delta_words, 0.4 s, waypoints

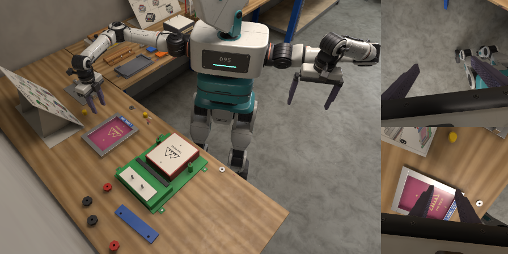R -471 913 943, 0 100 0, 45 0 89, 52. L 443 737 763, 0 100 0, -97 0 23, 128. Base. Camera 1026, -2 75 66, 100 2 0

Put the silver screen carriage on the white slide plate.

R left 89 up 11 away 127 cw 8 L right 0 B500500500
